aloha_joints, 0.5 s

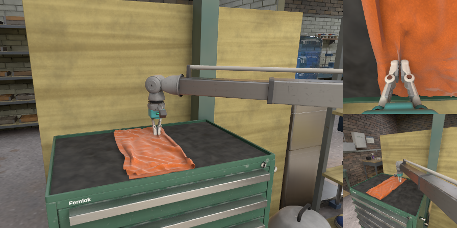R joints -35 283 285 0 -90 48, 906 605 974, 0 0 -100, 23 97 0, 2. Torso joints 670. Camera 56 1113 1306, 80 -55 -25, -56 -83 0
[-0.616, 0.283, 0.285, -0.002, -1.569, 0.844, 0.03, 0.670]

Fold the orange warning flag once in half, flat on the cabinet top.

[-0.616, 0.283, 0.285, -0.003, -1.569, 0.844, 0.00, 0.681]
